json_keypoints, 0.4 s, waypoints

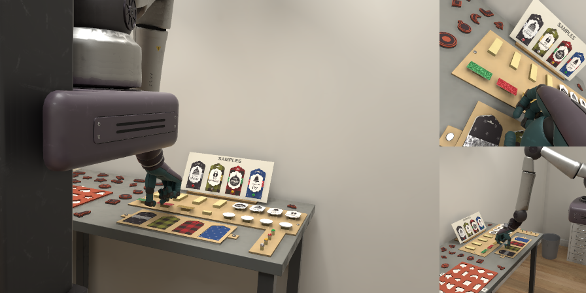R 511 146 25, -5 1 -100, 99 -12 -5, 11, tips 18 28 106, 18 66 108, 6 44 74, -10 40 66, -22 39 60. Base. Camera -393 -373 348, 92 36 -15, 37 -93 6
{"arm": {"points": [517.3, 145.1, 144.6, 495.7, 147.6, 25.5, 526.8, 143.8, 23.9], "thumb": [17.6, 28.4, 106.3], "index": [17.5, 65.9, 108.4], "middle": [6.4, 43.6, 74.0], "ring": [-9.5, 40.4, 66.3], "little": [-21.6, 38.7, 60.1]}, "base": [0.0, 0.0, 0.000]}

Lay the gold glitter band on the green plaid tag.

{"arm": {"points": [590.2, 99.8, 136.0, 575.0, 99.4, 16.0, 606.2, 99.7, 16.1], "thumb": [17.6, 28.4, 106.6], "index": [17.7, 65.3, 108.1], "middle": [6.5, 43.9, 73.3], "ring": [-9.5, 40.4, 66.4], "little": [-21.4, 38.7, 60.2]}, "base": [0.0, 0.1, 0.000]}
